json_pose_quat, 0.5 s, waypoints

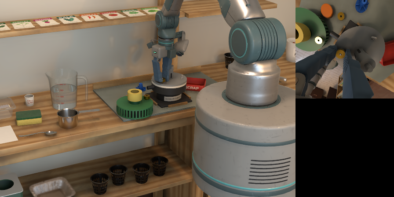R 612 154 117, 0 1 -100, 57 -82 -1, 23. Base. Camera -1252 515 867, 90 -14 -41, -15 -99 2
{"arm": {"position": [0.612, 0.154, 0.117], "rotation": [0.004, -0.955, -0.298, -0.003], "gripper": 0.023}, "base": [0.000, 0.000, 0.000]}

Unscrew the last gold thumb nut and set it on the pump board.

{"arm": {"position": [0.616, 0.160, 0.115], "rotation": [0.002, -0.792, -0.611, -0.001], "gripper": 0.017}, "base": [-0.001, 0.000, 0.000]}
